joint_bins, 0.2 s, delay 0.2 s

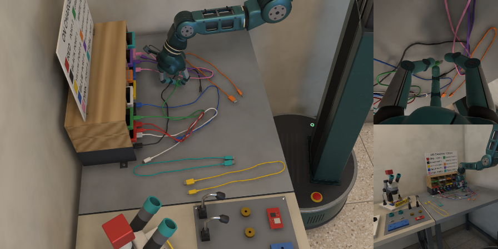R joints -16 12 79 6 -59 154, 483 103 47, -3 -19 -98, -79 -60 14, 21, tips 0 -11 151, 26 15 153, -13 8 153. Torso joints 766. Base. Camera 245 1081 1058, 13 -61 -78, -99 -14 -6

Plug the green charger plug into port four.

134 123 123 135 136 118 10 128 128 128 128 128 128 128 128 128 128 128 128 128
